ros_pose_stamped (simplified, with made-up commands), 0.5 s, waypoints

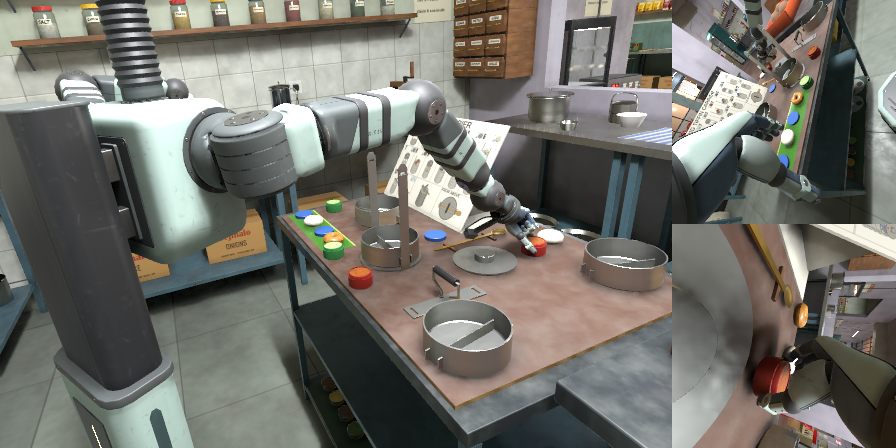R 673 -431 813, 15 -59 -79, 97 25 0, 32, tips 13 8 105, 12 68 105, 6 36 54, -8 34 49. L 440 308 977, 0 -1 -100, -38 93 -1, 81, tips 13 10 103, 18 -89 104, 3 -89 105, -11 -90 102. Base. Camera -303 -647 1268, 72 59 -37, 60 -79 -9
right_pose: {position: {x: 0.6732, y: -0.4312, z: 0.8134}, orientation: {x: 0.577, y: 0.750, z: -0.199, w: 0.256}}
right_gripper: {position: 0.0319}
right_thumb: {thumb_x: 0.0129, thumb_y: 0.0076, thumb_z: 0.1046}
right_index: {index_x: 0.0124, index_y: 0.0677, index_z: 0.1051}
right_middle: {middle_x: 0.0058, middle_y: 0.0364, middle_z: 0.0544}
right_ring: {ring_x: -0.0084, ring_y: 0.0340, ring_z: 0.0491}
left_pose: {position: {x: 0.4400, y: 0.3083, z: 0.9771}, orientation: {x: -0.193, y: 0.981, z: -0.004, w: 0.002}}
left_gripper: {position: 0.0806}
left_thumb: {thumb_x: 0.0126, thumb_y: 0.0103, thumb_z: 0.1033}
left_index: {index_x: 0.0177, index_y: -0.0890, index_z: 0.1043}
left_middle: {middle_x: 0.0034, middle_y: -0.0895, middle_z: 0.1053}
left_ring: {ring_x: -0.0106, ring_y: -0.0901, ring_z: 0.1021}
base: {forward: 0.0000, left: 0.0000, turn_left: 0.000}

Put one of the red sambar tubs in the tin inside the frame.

right_pose: {position: {x: 0.6120, y: -0.4048, z: 0.8713}, orientation: {x: 0.578, y: 0.749, z: -0.198, w: 0.257}}
right_gripper: {position: 0.0171}
right_thumb: {thumb_x: 0.0138, thumb_y: 0.0268, thumb_z: 0.1024}
right_index: {index_x: 0.0141, index_y: 0.0497, index_z: 0.1022}
right_middle: {middle_x: 0.0056, middle_y: 0.0374, middle_z: 0.0529}
right_ring: {ring_x: -0.0084, ring_y: 0.0359, ring_z: 0.0465}
left_pose: {position: {x: 0.4396, y: 0.3091, z: 0.9772}, orientation: {x: -0.193, y: 0.981, z: -0.003, w: 0.002}}
base: {forward: 0.0002, left: -0.0003, turn_left: 0.000}
